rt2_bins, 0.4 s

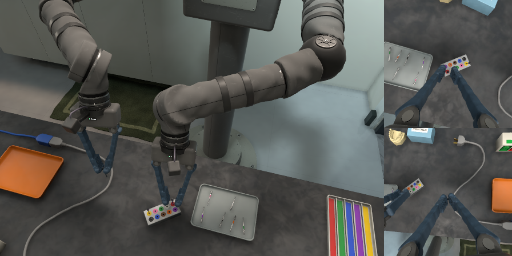R 700 -154 110, 41 11 -91, 25 -97 0, 3. L 701 23 49, 42 8 -91, 17 -98 0, 14. Camera 977 159 722, -59 -18 -79, -31 95 1

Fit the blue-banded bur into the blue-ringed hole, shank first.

0 128 128 128 128 128 128 255 128 128 128 128 128 128 255
